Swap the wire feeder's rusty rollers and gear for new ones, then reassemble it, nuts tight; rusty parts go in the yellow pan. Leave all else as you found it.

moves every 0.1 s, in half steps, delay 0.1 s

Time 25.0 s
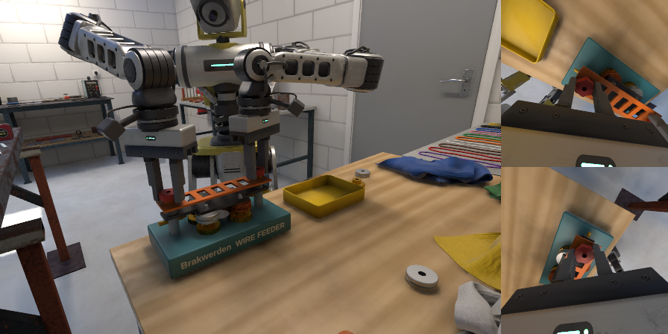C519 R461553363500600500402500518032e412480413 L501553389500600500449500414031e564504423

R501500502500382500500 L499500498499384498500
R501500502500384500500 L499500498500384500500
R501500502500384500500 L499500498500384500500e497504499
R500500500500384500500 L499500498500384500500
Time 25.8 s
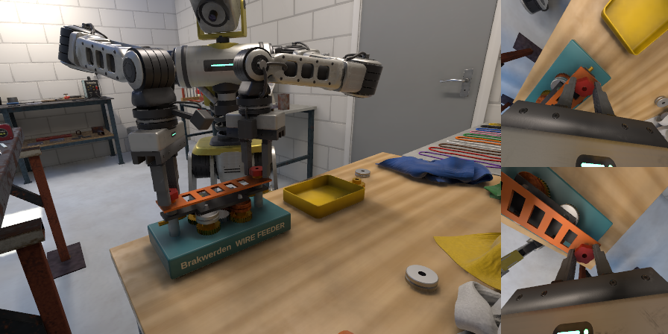C519 R461553363500600500500500400032e410486412 L501553389500600500594500465031e564507423

R500500500498382501500 L501500497500384500500
R500500500498384501500 L501500497500384500500
R500500500498384501500 L501500497500382500500
R500500500500384500500 L501500497500382500500e498508501
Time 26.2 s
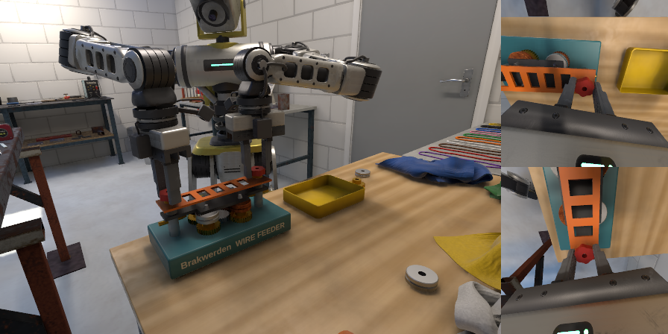C519 R461553363500600500576500435032e410487412 L501553389500600500587500549031e563509423

R500500500500388500500 L501500497500388500500
R500500500500408500500 L501500497500408500500
R500500500500432500500 L501500497500432500500
R500500500500464500500 L501500497500464500500
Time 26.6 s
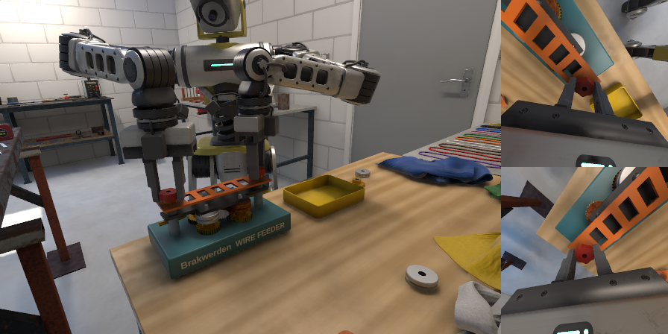C519 R461553363500600500599500515032e409489412 L501553389500600500520500598031e562512424

R500500500500488500500 L501500497500488500500
hold
hold
R500500500500500500512 L501500497500500500512
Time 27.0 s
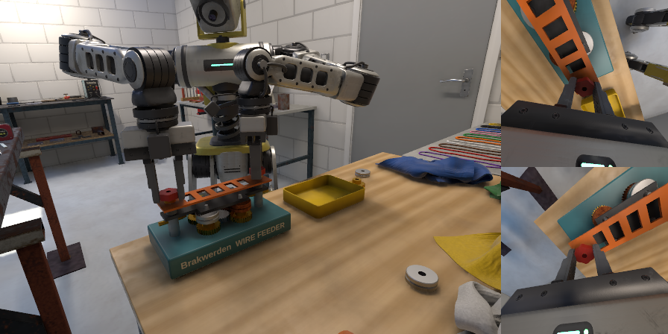C519 R461553363500600500597500526032e409489412 L501553389500600500509500600031e562512424

hold
L500500500
hold
R500500500500514500500 L500500500500514500500
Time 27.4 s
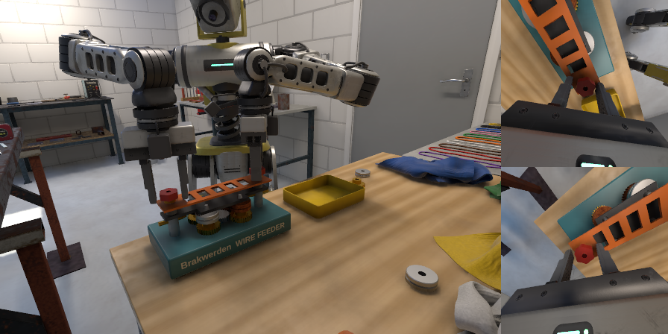C519 R461553363500600500597500526044e409489412 L501553388500600500509500600043e562512424

R500500500500538500500e501488502 L500500500500538500500
R500500500500566500500 L500500500500566500500
R502498499499592498500 L500500500500594500500e504484498
R500500500500610500500 L500500500500610500500
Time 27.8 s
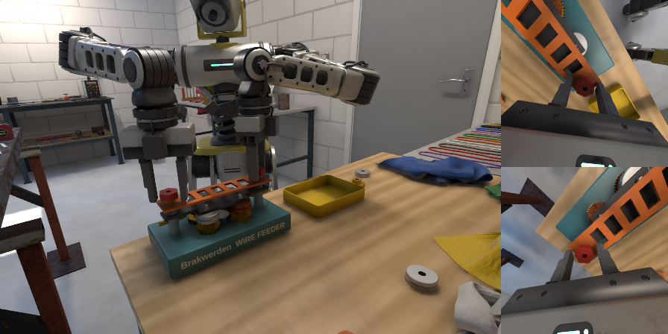C519 R461553363500600500600500499044e409487412 L501553389500600500536500593043e562511424

R498500501500616500500 L500500500500614500500
R500500500500616500500 L500500500500616500500
R500500500500616500500 L500500500500616500500
R500500500500616500500 L500500500502616499500
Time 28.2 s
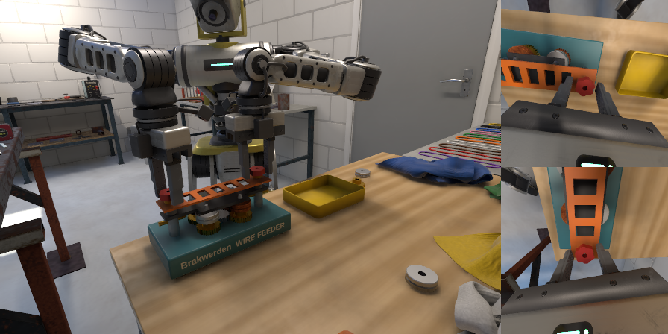C519 R461553363500600500557500418044e410486412 L501553389500600500597500525043e563508423

R500500500500616500500 L500500500502616499500e504482498
R500500500500616500500 L500500500500616500500
R500500500500616500500 L500498500500616500500
R502500499500616500500e505486502 L500500500500616500500
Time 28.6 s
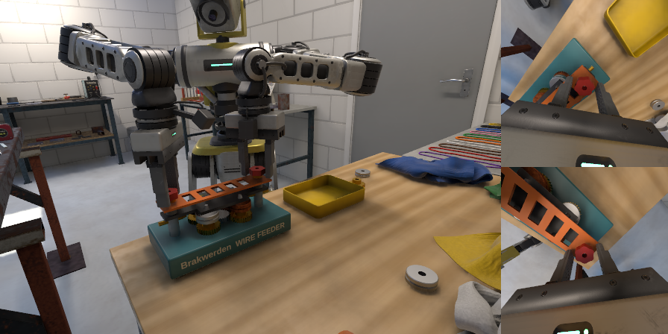C519 R461553363500600500473500404044e410485412 L501553389501600500581500442043e563506423

R500500500500616500500 L500500500500616500500
R500498500500616500500 L502500499500616500500
R500500500500616500500 L500500500500616500500
R500500500500616500500 L500500500500616500500
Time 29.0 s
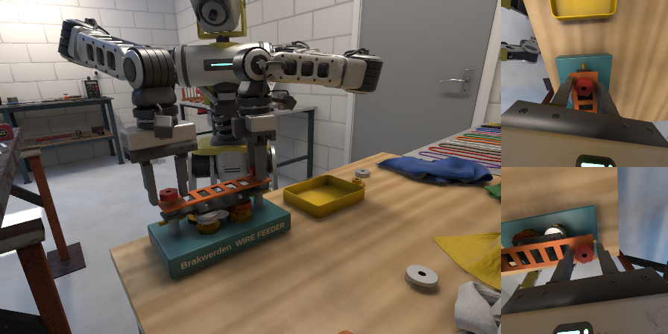C519 R461553363500600500409500458044e411482413 L501553388500600500508500400043e564505423

R500500500500616500500 L500500500500616500500e502490499
R500500500500616500500e510482502 L500500500500616500500
R500500500500616500500 L500500500500616500500
R500498500500616500500 L500500500500616500500
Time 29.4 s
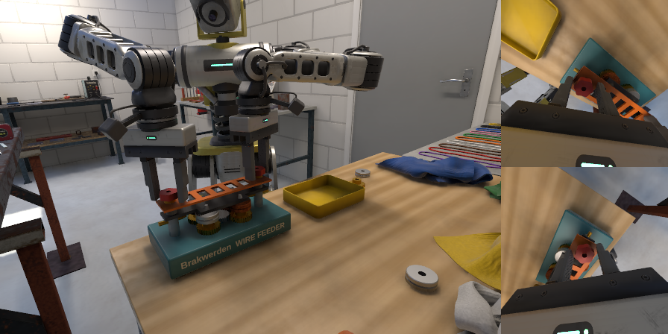C519 R461553363500600501405500533044e412480413 L501553388500600500437500423043e564503423

R501500502500616500500 L500500500500616500500
R500500500500616500500 L500500500500616500500
R500500500500616500500 L500500500500616500500e499490498
R500500500500604500500 L500500500500604500500
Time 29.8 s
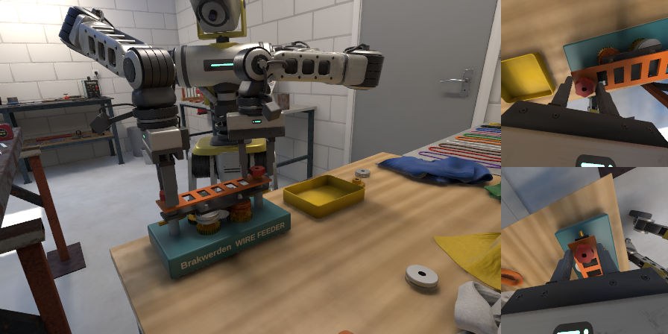C519 R461553363500600500475500597044e414476413 L501553389500600500400500510043e564502423

R500500500500580500500 L500500500500580500500
R500500500500550500500 L500500500500550500500
R500500500500522500500 L500500500500522500500
hold
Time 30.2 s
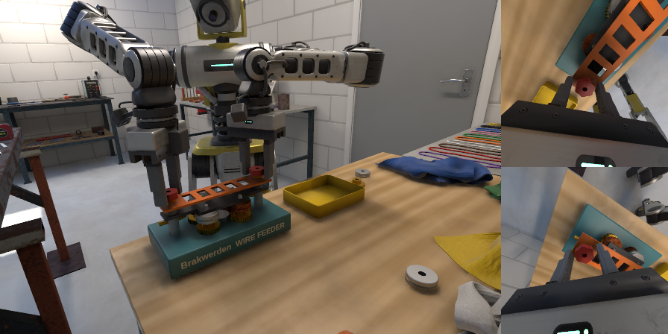C519 R461553363500600500524500597044e415475414 L501553388500600500417500556043e564501423

hold
R500500500500498500460 L500500500500500500460
R500500500500500500460 L500500500500500500460
R500500500502500499460 L500500500500500500462
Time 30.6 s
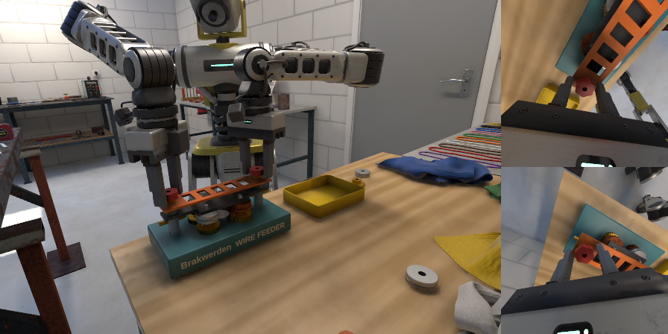C519 R461553363500600500526500596041e415475414 L501553388500600500419500558038e564501423

hold
R500500500500496500500 L500500500500496500500
R500500500500476500500 L500500500500476500500
R500500500500450500500 L502500499500450500500
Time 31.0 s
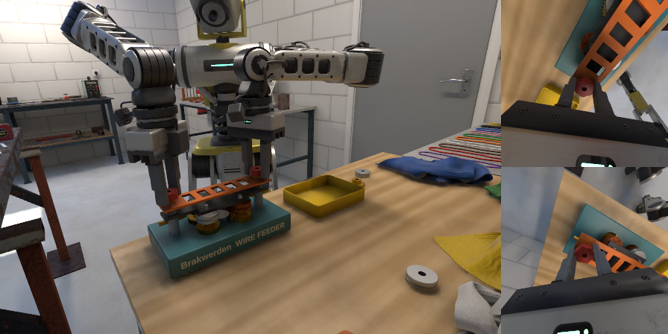C519 R461553363500600500525500597032e415475414 L501553389500600500418500557032e564501423

R501500502500420500500 L500500500500420500500
R501500502500396500500 L500500500500396500500e500498500
R501500502500386500500 L500500500500386500500
R501500502500384500500 L500500500500384500500
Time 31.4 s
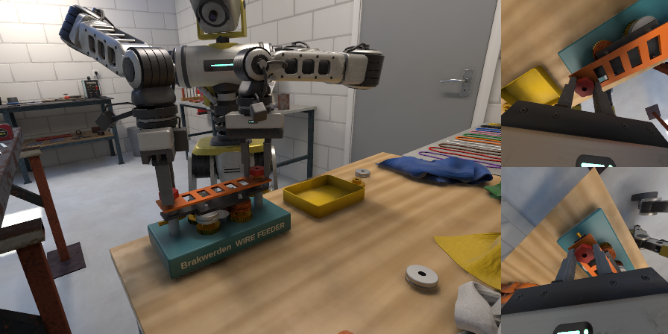C519 R461553363500600500470500595032e413477413 L501553389500600500400500505032e564502423

R501500502500384500500 L500500500500384500500
R501500502500384500500 L500500500500384500500
R501500502500382500500 L498500501500384500500e500500500
R501500502500382500500e499506498 L498500501500384500500
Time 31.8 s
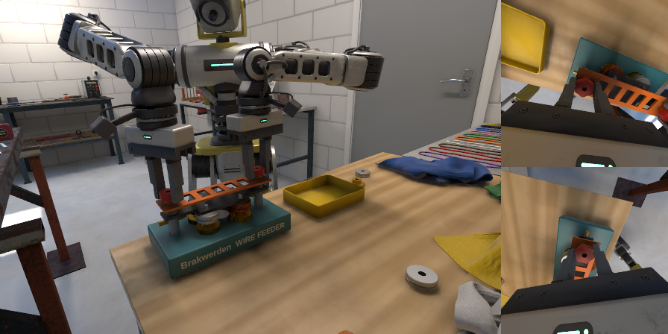C519 R461553363500600500404500528032e411481413 L501553389500600500440500420032e564503423

R501500502498384501500 L498500501500384500500
R501500502498384501500 L497500499500384500500
R501500502500384500500 L497500499500384500500
R500500500500384500500 L497500499500382500500
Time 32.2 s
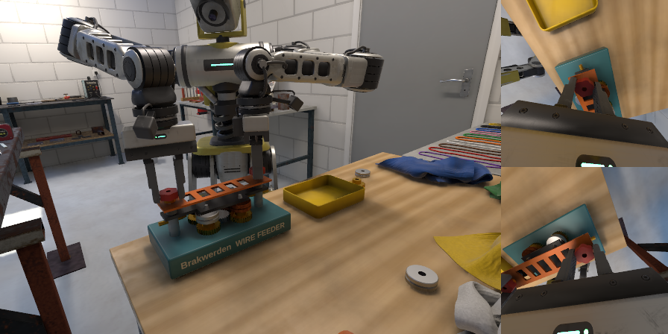C519 R461553363500600500411500454032e411482413 L501553389500600500512500401032e564504423

R500500500498384501500 L497500499500382500500
R500500500498382501500 L497500499500384500500e497504499
R500500500498382501500 L499500498500384500500
R500500500498384501500e496500502 L499500498500384500500
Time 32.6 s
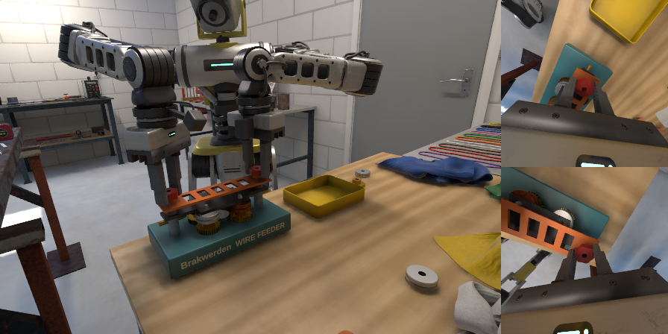C519 R461553363500600500489500401032e410486412 L501553389500600500589500455032e564506423

R500500500498384501500 L499500498500384500500
R500500500498384501500 L499500498500384500500
R500500500500384500500 L499500498499384498500
R500500500499384498500 L499500498499384498500e498504501
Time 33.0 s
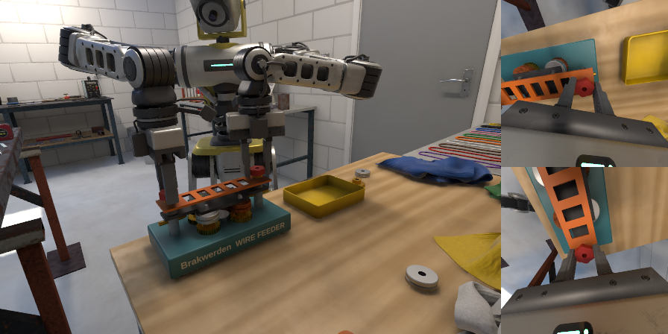C519 R461553363500600500569500428032e410487412 L501553389500600500592500539032e563509423

R500500500499384498500 L499500498500384500500
R500500500499388498500 L500500500500386500500
R500500500499408498500 L502500499499406498500
R500500500499434498500 L502500499500434500500
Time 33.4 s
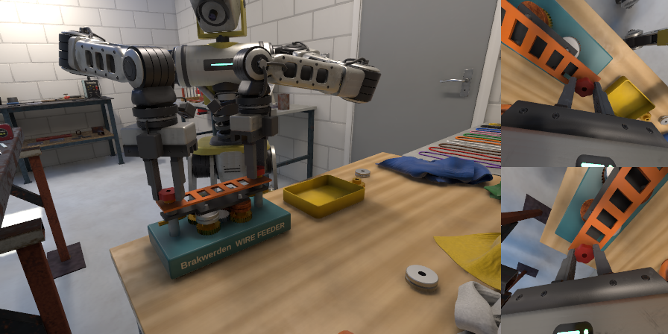C519 R461553363500600500600500503032e409488412 L501553389500600500532500595032e562511424

R500500500499464498500 L502500499500464500500
hold
R500500500500498500500
hold
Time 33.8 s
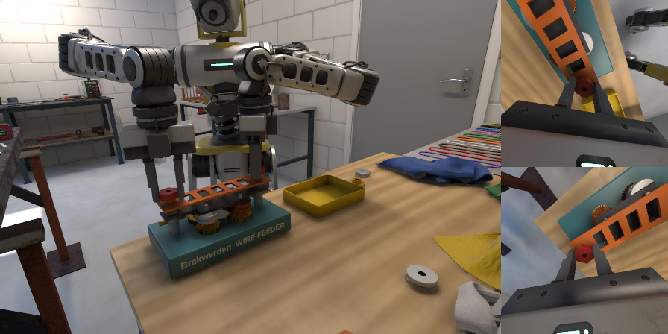C519 R461553363500600500597500525032e409489412 L501553389500600500510500600032e562512424

hold
R500500500500500500512 L500500500500500500512
hold
hold
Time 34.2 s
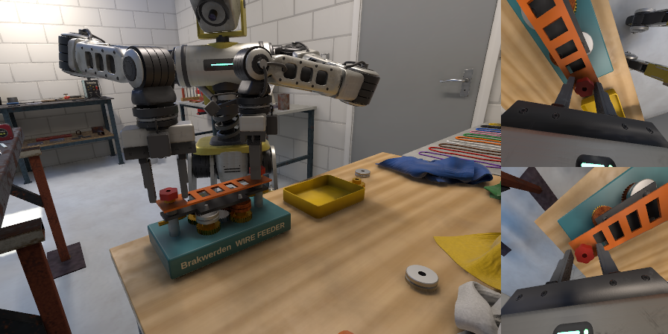C519 R461553363500600500597500526044e409489412 L501553389500600500509500600044e562512424

hold
R500500500499504498500 L500500500499506498500
R500500500499524498500 L500500500500526500500
R500500500500550500500 L500500500500550500500
